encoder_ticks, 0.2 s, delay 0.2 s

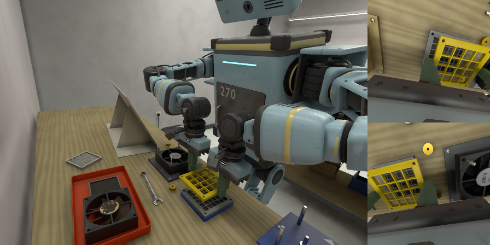R joints 90 2 -99 100 78 -80 92, 318 78 74, -2 4 -100, 12 -99 -4, 0. L joints 91 57 -104 134 -109 75 -93, 300 215 73, 0 -5 -100, 13 -99 5, 0. Torso joints 504. Base. Camera 626 533 432, -47 -82 -34, -88 47 8
3068,2074,920,3186,2934,1136,3100,0,3085,2694,863,3571,805,2901,993,0,504,0,0,2048

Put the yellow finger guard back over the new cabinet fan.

3105,2198,959,3318,2966,1112,3096,0,3118,2563,924,3570,873,2952,1102,0,504,0,0,2048
